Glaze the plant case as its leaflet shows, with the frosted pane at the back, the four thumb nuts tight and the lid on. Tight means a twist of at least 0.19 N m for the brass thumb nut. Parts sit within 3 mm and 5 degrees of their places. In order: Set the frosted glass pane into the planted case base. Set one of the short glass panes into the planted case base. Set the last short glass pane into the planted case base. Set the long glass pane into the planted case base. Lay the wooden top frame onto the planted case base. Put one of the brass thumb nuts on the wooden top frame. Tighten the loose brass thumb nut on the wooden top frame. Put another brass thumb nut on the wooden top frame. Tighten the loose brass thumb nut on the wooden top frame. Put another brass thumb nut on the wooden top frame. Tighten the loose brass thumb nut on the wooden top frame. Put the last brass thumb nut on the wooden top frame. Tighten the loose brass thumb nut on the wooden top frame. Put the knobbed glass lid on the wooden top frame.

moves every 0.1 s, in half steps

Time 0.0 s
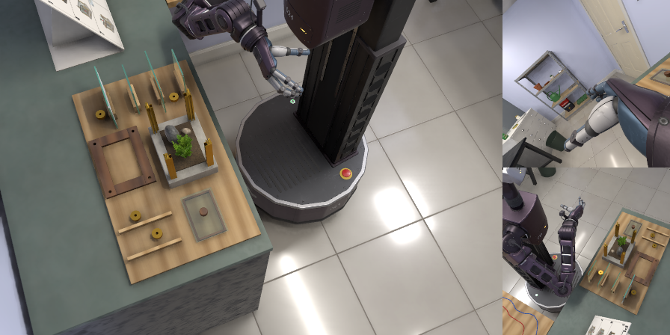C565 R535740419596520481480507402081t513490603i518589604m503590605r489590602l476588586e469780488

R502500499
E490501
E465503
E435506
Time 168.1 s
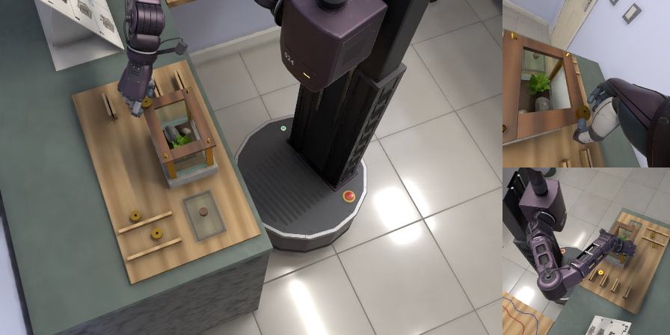C565 R447760408500600500467500406020t513517591i514562592m505536562r492534555l482533550e450710497

R501506498500480500500
R501502498500488500500
R501500498500496500500
hold
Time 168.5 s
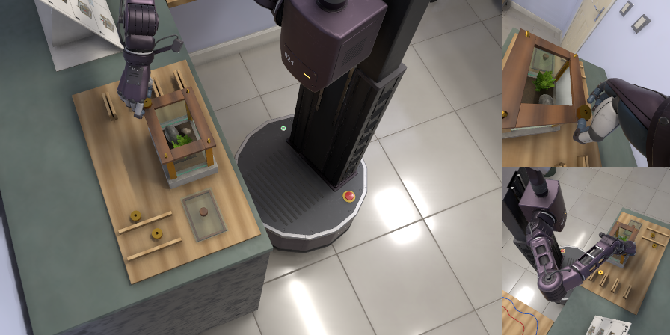C565 R447761408500600500477500403020t513517591i514562592m505536562r492534555l482533550e450711497

hold
Rt501505500i501495500
hold
Rt501503500i501495500
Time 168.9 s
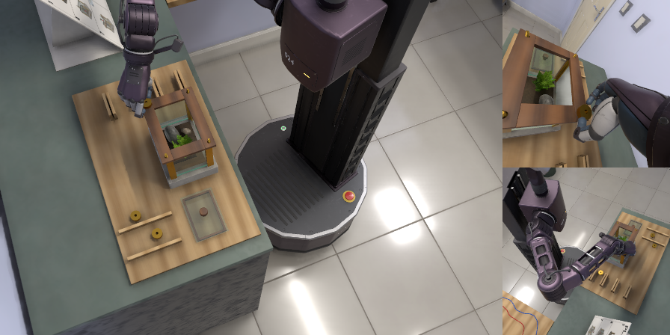C565 R447761408500600500476500403016t514519591i514559592m505536562r492534555l482533550e450711497

Rt500498500i500495500
Ri500495500
Ri500495500
Ri500495500
Ri500495500
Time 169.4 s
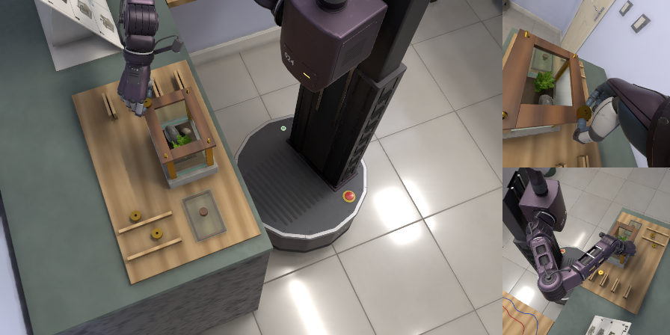C565 R447761408500600500476500403015t513517591i515553592m505536562r492534555l482533550e450711497

Rt501505499i501496498l500500499
Rt501512496i502491494m500500498r500500498l500500498
Rt502516494i503487491m500500497
Rt501509496i502490494r500500497l501500498
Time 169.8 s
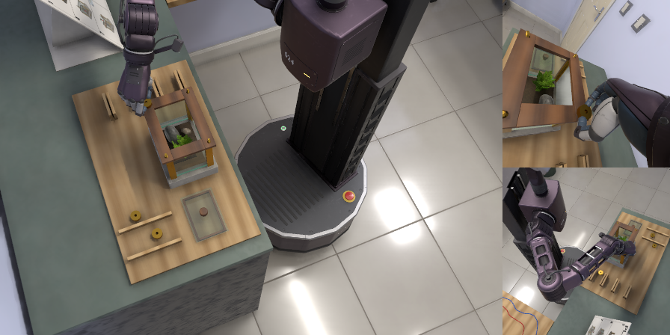C565 R447761408500600500477500403011t514520591i515552592m505536560r492534554l482533549e450711497

Rt501510496i502488493m500500497l501501498
Rt501511495i503485492m500500497r500500498
Rt502513494i504484490r500500498l500500498
Rt502515492i504482488m500500497r500500498l500500498
Rt502517491i504480486r500500498
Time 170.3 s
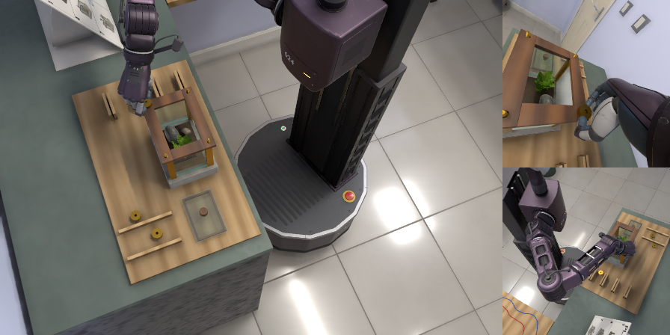C565 R447761408500600500477500403011t513521591i515553592m505536556r492534551l482534546e450711498

Rt502518491i505479486m500500497r500500498l500500498
R502500497500504500500r500501498
R504500498500512500500t502518490m500501498l500501498
R502500497502518501500
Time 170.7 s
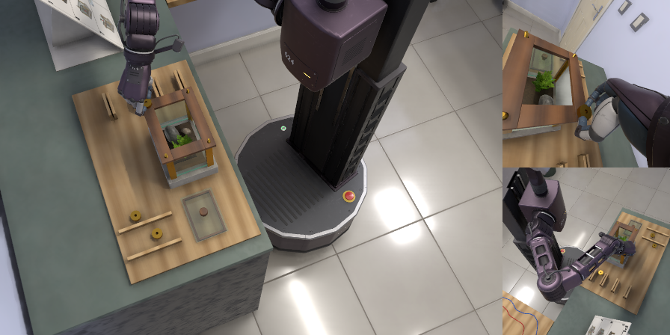C565 R447761409500600500473500404011t513521592i515553593m505537553r492534548l482534544e450711497

R501500498502520501500
R501500498500520500500i505479485r500501499
R501500498500520500500
R501500498500522500500
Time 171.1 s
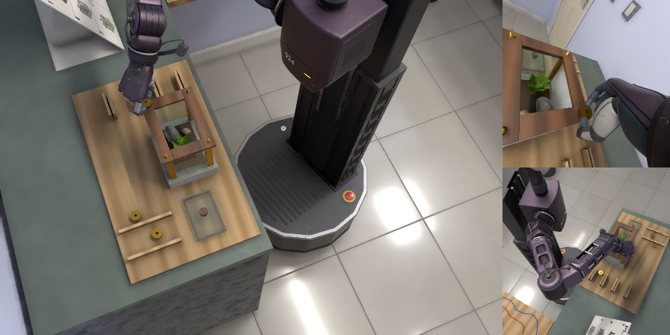C565 R448760409500600500461500408011t510521592i515553593m505537553r492535548l482535543e450710497

R499502497502522501500
R499502497502522501500
R501502498500520500500
R502500497500520500500e501488491
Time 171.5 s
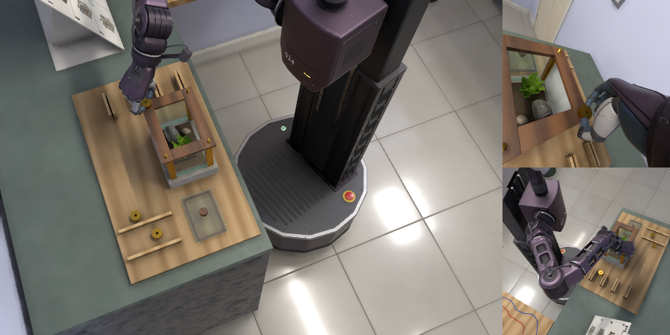C565 R447761409500600500448500415011t509522592i515553592m505537553r492535547l482535543e450709495

R502500497500522500500t508518490r499501499
R502500497502522501500
R502500497502520501500
R503502495500520500500i504480487
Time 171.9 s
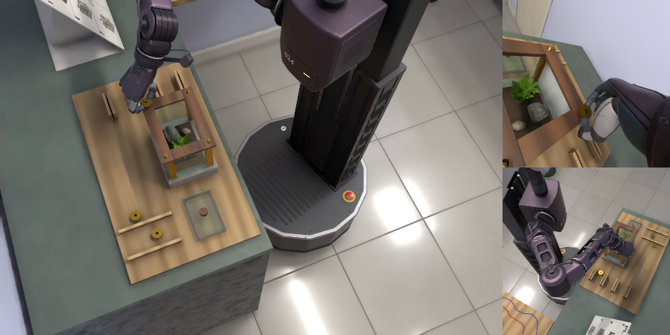C565 R447760409500600500436500423010t509522592i515552592m505537553r491536547l482535543e450707492

R503502495500522500500
R505502496500522500500
R505502496502520501500t511518489
R502502497502516501500
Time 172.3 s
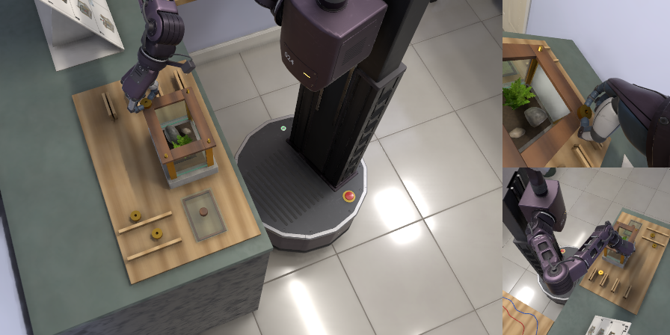C565 R447760409500600500427500432010t509522592i516552592m505537553r491536547l482535543e449706490

R502502497502510501500
R502502497501506498500
R502502497501506498500
Ri503481488
